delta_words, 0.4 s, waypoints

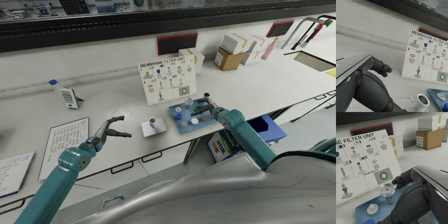R 161 489 421, -69 64 33, 44 0 90, 96, tips 15 -12 123, 21 106 124, 4 106 125. L -212 479 289, 75 50 44, 50 0 -86, 96, tips 15 12 123, 21 -106 124, 4 -106 125. Base. Camera 653, 0 78 62, 100 0 0

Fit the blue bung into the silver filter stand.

R right 0 tipaway 0i500500500m500500500 L right 0 close 22t500500500i495500500m501561464
